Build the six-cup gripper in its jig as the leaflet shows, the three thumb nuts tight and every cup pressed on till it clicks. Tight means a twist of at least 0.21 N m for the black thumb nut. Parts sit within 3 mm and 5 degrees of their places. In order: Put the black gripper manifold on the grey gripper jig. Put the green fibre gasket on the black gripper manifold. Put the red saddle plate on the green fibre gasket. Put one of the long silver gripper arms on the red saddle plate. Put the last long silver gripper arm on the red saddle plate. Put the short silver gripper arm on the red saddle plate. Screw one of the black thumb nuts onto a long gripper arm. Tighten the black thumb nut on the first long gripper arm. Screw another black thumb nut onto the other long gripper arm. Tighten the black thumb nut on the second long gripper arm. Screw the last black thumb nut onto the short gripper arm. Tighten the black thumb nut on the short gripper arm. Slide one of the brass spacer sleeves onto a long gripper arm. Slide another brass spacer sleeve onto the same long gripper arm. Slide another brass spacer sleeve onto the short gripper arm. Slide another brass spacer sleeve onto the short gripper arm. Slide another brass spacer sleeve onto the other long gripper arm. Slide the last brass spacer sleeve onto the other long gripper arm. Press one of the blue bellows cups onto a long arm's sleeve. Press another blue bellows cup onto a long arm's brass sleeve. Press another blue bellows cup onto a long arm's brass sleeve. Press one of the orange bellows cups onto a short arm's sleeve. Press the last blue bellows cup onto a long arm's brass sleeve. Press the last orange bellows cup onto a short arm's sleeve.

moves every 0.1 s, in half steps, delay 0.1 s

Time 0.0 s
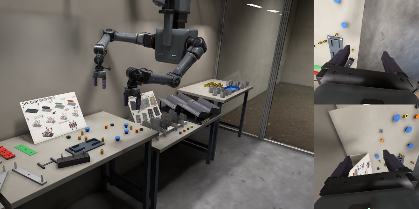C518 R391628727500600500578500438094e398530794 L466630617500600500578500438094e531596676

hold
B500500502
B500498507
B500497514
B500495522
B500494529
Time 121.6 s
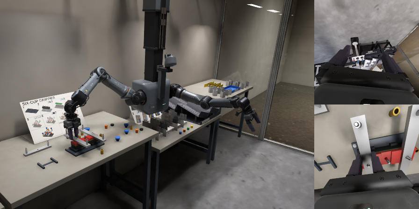C518 R374686611504600503562495578030e401593678 L694676672556583495560464571094e612655744

R501502502500500500500
R501506502502500499500
R499504498
R496500496
R498502496496500504500
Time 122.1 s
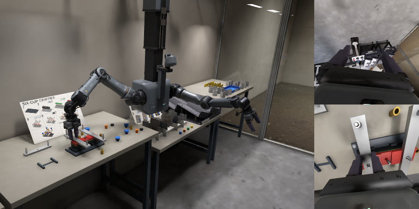C518 R374687611505600504562494578030e401593677 L694676672556583495560464571094e612655744

R498502496491500509500
R499506498492500506500
R500504500
hold
R500502500
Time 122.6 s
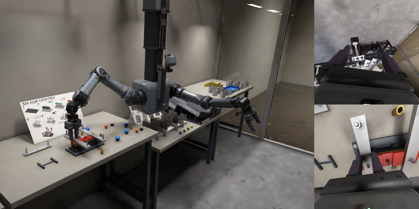C518 R374688611501600500562500579030e400593681 L694676672556583495560464571094e612655744

hold
hold
R500498500
hold
hold
hold
R500500500500500500514
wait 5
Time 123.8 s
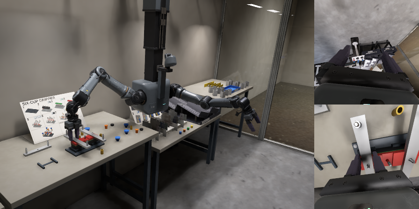C518 R374688611501600500562500579043e400593681 L694676672556583495560464571094e612655744

hold
hold
R488478499500490500500
R477460498500480500500
R467468496500472500500
R465486497500468500500
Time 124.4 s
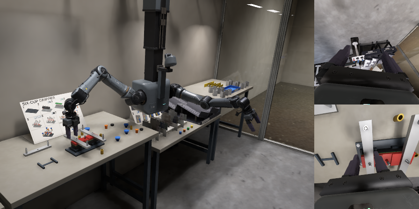C518 R370682611501600500553500585044e402591680 L694676672556583495560464571094e612655744

R477494498500480500500
hold
hold
hold
hold
R481502498498484501504
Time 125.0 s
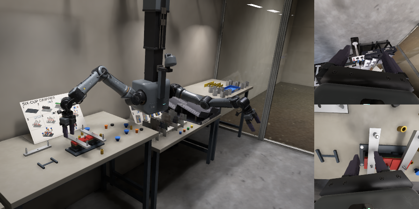C518 R366681610501600500543500590044e403591678 L694676672556583495560464571094e612655744

R464504495498466501500
R458504496501462502500
R458506496501464502500
R458508496500464500500
R458508496500462500500
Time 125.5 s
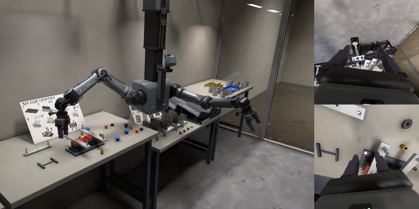C518 R355683609501600500510500599048e404594672 L694676672556583495560464571094e612655744

R458506496498462501500
R460508495498464501500
R458508496501464502500
R458508496501464502500
R458508496500464500500
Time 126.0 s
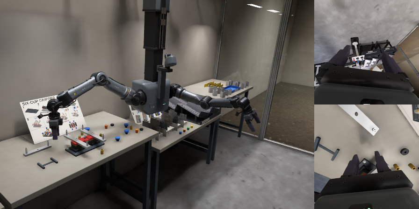C518 R344685608500600500474500597048e403600667 L694676672556583495560464571094e612655744

R458508496498462501500
R458508496498462501500
R460508495500464500500
R459508494500464500500
R457510495498464501500
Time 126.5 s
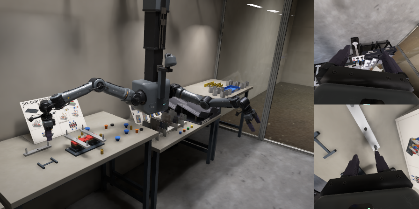C518 R333687607500600500445500583048e400608663 L694676672556583495560464571094e612655744

R458518496498464501500
R461526497501466502500
R470536499501474502500
R481542498500482500500
R490528498
